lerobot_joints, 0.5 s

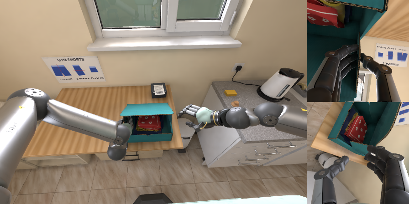R joints 69 81 -90 134 -28 -14 87, 476 -189 249, 49 54 -68, 55 42 72, 42, tips 0 -30 145, 23 29 146, 0 29 147, -23 29 146. L joints 80 22 -125 116 -73 -90 109, 542 129 166, 91 1 -42, -3 100 -5, 0, tips 0 10 144, 23 -7 146, 0 -6 146, -23 -7 146. Torso joints 885. Base. Camera 133 -6 770, 66 -4 -75, -6 -100 0
{"right_j1.pos": 69.1, "right_j2.pos": 80.6, "right_j3.pos": -90.3, "right_j4.pos": 133.7, "right_j5.pos": -28.1, "right_j6.pos": -14.2, "right_j7.pos": 86.6, "right_grip.pos": 33, "right_thumb_x.pos": 0.0, "right_thumb_y.pos": -30.3, "right_thumb_z.pos": 144.7, "right_index_x.pos": 23.0, "right_index_y.pos": 29.1, "right_index_z.pos": 146.5, "right_middle_x.pos": 0.0, "right_middle_y.pos": 29.1, "right_middle_z.pos": 146.7, "right_ring_x.pos": -23.0, "right_ring_y.pos": 28.7, "right_ring_z.pos": 146.3, "left_j1.pos": 79.8, "left_j2.pos": 22.2, "left_j3.pos": -125.3, "left_j4.pos": 115.9, "left_j5.pos": -73.0, "left_j6.pos": -89.9, "left_j7.pos": 108.6, "left_grip.pos": 0, "left_thumb_x.pos": 0.0, "left_thumb_y.pos": 9.8, "left_thumb_z.pos": 144.2, "left_index_x.pos": 23.0, "left_index_y.pos": -6.6, "left_index_z.pos": 146.3, "left_middle_x.pos": 0.0, "left_middle_y.pos": -6.5, "left_middle_z.pos": 146.3, "left_ring_x.pos": -23.0, "left_ring_y.pos": -6.6, "left_ring_z.pos": 146.3, "t1.pos": 885.1, "forward.pos": 0.0, "left.pos": 0.0, "turn_left.pos": 0.0}

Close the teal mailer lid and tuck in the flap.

{"right_j1.pos": 66.7, "right_j2.pos": 85.4, "right_j3.pos": -89.5, "right_j4.pos": 132.9, "right_j5.pos": -19.1, "right_j6.pos": -2.3, "right_j7.pos": 94.7, "right_grip.pos": 35, "right_thumb_x.pos": 0.0, "right_thumb_y.pos": -31.5, "right_thumb_z.pos": 144.7, "right_index_x.pos": 23.0, "right_index_y.pos": 29.7, "right_index_z.pos": 146.4, "right_middle_x.pos": 0.0, "right_middle_y.pos": 29.8, "right_middle_z.pos": 146.5, "right_ring_x.pos": -23.0, "right_ring_y.pos": 28.9, "right_ring_z.pos": 146.1, "left_j1.pos": 79.8, "left_j2.pos": 22.1, "left_j3.pos": -125.3, "left_j4.pos": 115.8, "left_j5.pos": -73.0, "left_j6.pos": -89.8, "left_j7.pos": 108.6, "left_grip.pos": 0, "left_thumb_x.pos": 0.0, "left_thumb_y.pos": -0.1, "left_thumb_z.pos": 139.4, "left_index_x.pos": 23.0, "left_index_y.pos": -2.6, "left_index_z.pos": 144.6, "left_middle_x.pos": 0.0, "left_middle_y.pos": -2.6, "left_middle_z.pos": 144.9, "left_ring_x.pos": -23.0, "left_ring_y.pos": -3.4, "left_ring_z.pos": 145.2, "t1.pos": 885.0, "forward.pos": -0.1, "left.pos": 0.0, "turn_left.pos": 0.0}
